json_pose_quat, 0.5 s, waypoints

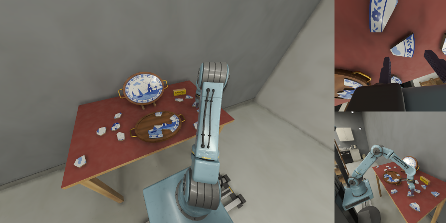R 517 -322 51, -1 0 -100, -43 -90 0, 68. Base. Camera 15 152 626, 66 -29 -69, -40 -92 0
{"arm": {"position": [0.517, -0.322, 0.051], "rotation": [0.000, 0.975, -0.223, -0.003], "gripper": 0.068}, "base": [0.000, 0.000, 0.000]}

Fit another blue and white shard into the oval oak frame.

{"arm": {"position": [0.518, -0.322, 0.021], "rotation": [0.000, 0.975, -0.224, -0.003]}}
